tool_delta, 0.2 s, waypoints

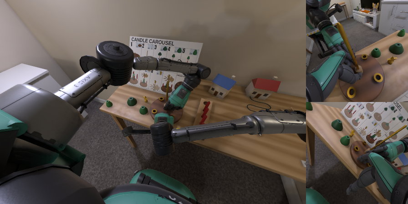R 5 443 206, 1 100 3, 11 -3 99, 96, tips 15 -12 123, 21 106 124, 4 107 125, -13 107 122, -28 104 102. L 49 423 330, -35 91 21, 51 0 86, 11, tips 14 -29 124, 15 -65 125, 7 -45 63, -10 -42 56, -22 -42 51. Base. Head 23 42. Camera 473, -4 76 64, 100 6 0

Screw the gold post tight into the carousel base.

R500499506503500501500t500500500i500500500m500497502r500500500 L501500500492501519489t502486496i502514495m500500501r500500500l501501501 B500500500 E496500
